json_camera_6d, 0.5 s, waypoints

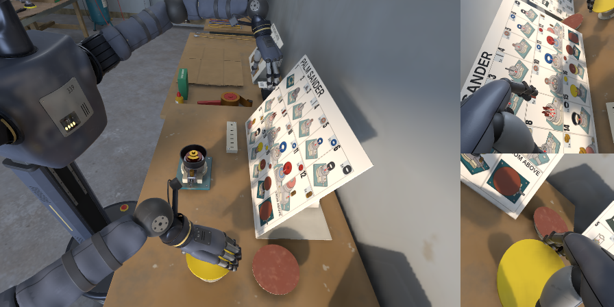R -49 255 591, -4 71 70, 100 4 1, 96, tips 17 -20 119, 21 115 119, 4 112 122, -13 110 120, -28 106 101. L 115 -270 828, -6 71 71, -47 -64 60, 96, tips 15 12 123, 24 -105 124, 7 -107 125, -10 -40 66, -21 -39 59. Base. Camera 656, 6 -71 -70
{"right": {"position": [-0.049, 0.255, 0.591], "rotation": [0.026, -0.701, 0.712, 0.999, 0.044, 0.006], "gripper": 0.096, "thumb": [0.017, -0.020, 0.119], "index": [0.021, 0.115, 0.119], "middle": [0.004, 0.112, 0.122], "ring": [-0.013, 0.110, 0.120], "little": [-0.028, 0.106, 0.101]}, "left": {"position": [0.115, -0.270, 0.828], "rotation": [-0.879, 0.297, -0.374, -0.473, -0.643, 0.603], "gripper": 0.096, "thumb": [0.015, 0.012, 0.123], "index": [0.024, -0.105, 0.124], "middle": [0.007, -0.107, 0.125], "ring": [-0.010, -0.040, 0.066], "little": [-0.021, -0.039, 0.059]}, "base": [0.000, 0.000, 0.000]}

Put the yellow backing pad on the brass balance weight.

{"right": {"position": [-0.075, 0.138, 0.640], "rotation": [-0.035, -0.705, 0.709, 0.999, -0.001, 0.049], "gripper": 0.096, "thumb": [0.013, -0.015, 0.119], "index": [0.021, 0.107, 0.122], "middle": [0.004, 0.109, 0.123], "ring": [-0.013, 0.105, 0.122], "little": [-0.028, 0.106, 0.101]}, "left": {"position": [0.115, -0.271, 0.828], "rotation": [-0.879, 0.297, -0.374, -0.473, -0.642, 0.603], "gripper": 0.096, "thumb": [0.015, 0.012, 0.123], "index": [0.024, -0.106, 0.124], "middle": [0.007, -0.106, 0.125], "ring": [-0.010, -0.040, 0.066], "little": [-0.021, -0.039, 0.059]}, "base": [0.000, 0.000, 0.000]}
